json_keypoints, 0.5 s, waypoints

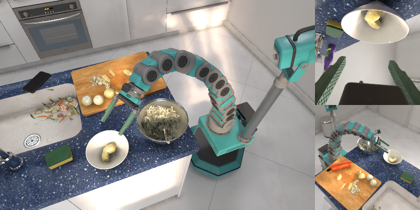R 725 127 1024, 73 41 -54, -52 85 -6, 80. Camera 711 583 1695, -21 -57 -79, -94 35 0
{"arm": {"points": [636.7, 77.6, 1089.0, 750.8, 84.7, 1027.2, 698.4, 169.6, 1020.9]}}

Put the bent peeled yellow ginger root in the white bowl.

{"done": true}
